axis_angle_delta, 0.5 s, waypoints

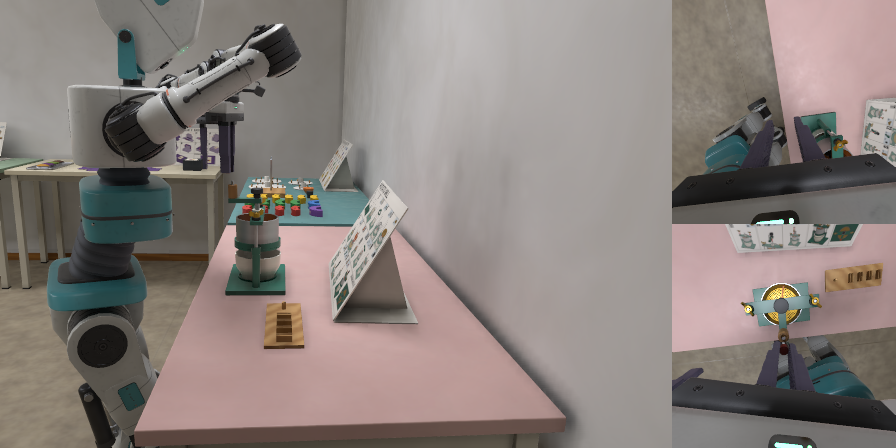R 287 -9 306, 0 -1 -100, -59 -81 1, 16. L 299 186 290, 0 0 -100, 93 -36 0, 38. Base. Camera -62 -1310 474, 45 87 -23, 89 -45 4

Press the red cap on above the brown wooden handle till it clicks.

right position: 0.1 0.2 -0.7; rotation: 0.91 0.09 -0.41 0.3; gripper: 0.7
left position: 0.0 0.0 0.0; rotation: -0.83 -0.55 -0.10 0.1
base: 0.0 0.0 0.0
